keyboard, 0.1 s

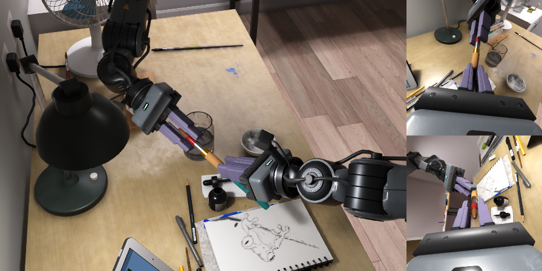R -32 637 620, 73 33 -59, -55 80 -22, 22. L 40 654 561, -69 46 55, 63 1 78, 12. Base. Camera 799, -1 71 70, 100 1 0

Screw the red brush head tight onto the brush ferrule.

R> w1 k9 q5 j8 L> x12
